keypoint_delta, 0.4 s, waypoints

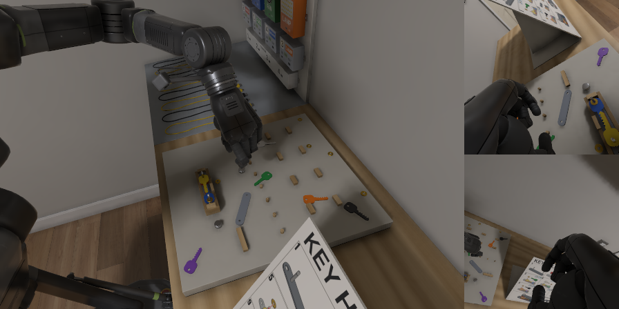R -175 -29 249, 0 100 0, 100 0 1, 11, tips 18 29 106, 17 65 108, 6 44 74, -10 40 66, -21 39 60. L -42 413 405, 0 100 0, -43 0 90, 15, tips 17 -26 107, 17 -68 108, 6 -43 74, -10 -41 66, -21 -39 60. Base. Camera 533, -8 70 71, 99 12 0

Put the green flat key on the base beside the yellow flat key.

R499500500497500500506500500t500499500i500500500m500500501r500501500l501500500 L527526512500501498505501501t500500500i500500500m500500500r500500500l500500500 B500500500
